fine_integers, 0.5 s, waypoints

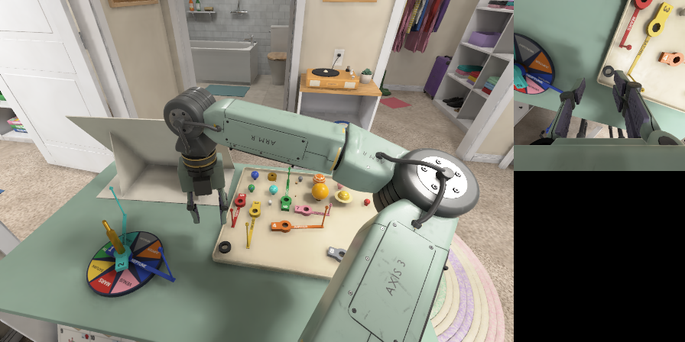R 620 75 126, 0 1 -100, 12 -99 -1, 47. Base. Camera 242 -6 533, 79 -6 -61, -7 -100 0
62019,7516,12556,-31309,-1837,22,4732,0,0,0

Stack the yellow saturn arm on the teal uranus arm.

70073,-1762,11206,-31387,-627,-41,4735,-11,-22,0
